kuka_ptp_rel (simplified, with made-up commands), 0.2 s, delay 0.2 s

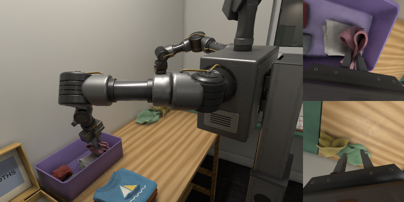R joints 103 24 -118 76 -71 17 102, 615 -259 186, 0 0 -100, -65 76 0, 41. L joints 96 41 -122 85 -48 15 -38, 588 313 107, 8 -28 -96, 7 -96 28, 15. Torso joints 759. Base. Camera -161 784 662, 59 -71 -37, -78 -63 -4

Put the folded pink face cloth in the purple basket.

R: PTP_REL {A1 -0.01, A2 0.12, A3 0.01, A4 0.09, A5 0.04, A6 -0.04, A7 -0.02}
L: PTP_REL {A1 -1.46, A2 1.00, A3 -0.06, A4 -1.34, A5 1.77, A6 0.96, A7 -1.55}
L: GRIP(10.2)
